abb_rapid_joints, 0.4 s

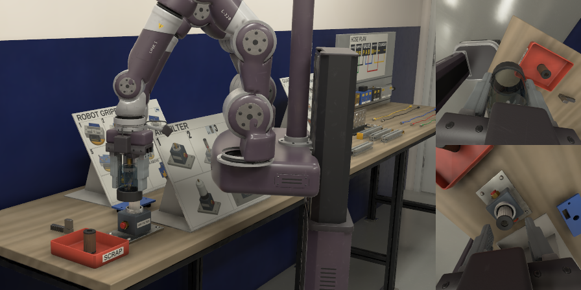R joints -36 18 34 98 -1 30 2, 354 20 141, 0 -1 -100, 57 -82 0, 54. L joints 8 -2 32 122 -3 28 72, 319 232 196, 0 3 -100, 97 -23 -1, 53. Torso joints 760. Base. Camera 11 1606 595, 8 -97 -21, -100 -9 3
T_ROB_R: MoveAbsJ [-35.6,18.2,34.1,98.0,-0.5,29.8,1.6], vmax, fine, tool0;
T_ROB_R: g_MoveTo 53.8;
T_ROB_L: MoveAbsJ [8.0,-2.3,32.1,122.0,-3.4,28.2,71.5], vmax, fine, tool0;
T_ROB_L: g_MoveTo 53.0;
Set_torso [760.0];
Set_base [0.0,0.0,0.0];

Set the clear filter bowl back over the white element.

T_ROB_R: MoveAbsJ [-24.2,13.7,30.3,98.7,-0.6,37.6,1.9], vmax, fine, tool0;
T_ROB_L: MoveAbsJ [-12.1,-1.1,28.5,118.1,-0.9,35.1,73.7], vmax, fine, tool0;
T_ROB_L: g_MoveTo 47.0;
Set_base [-0.1,0.0,0.0];
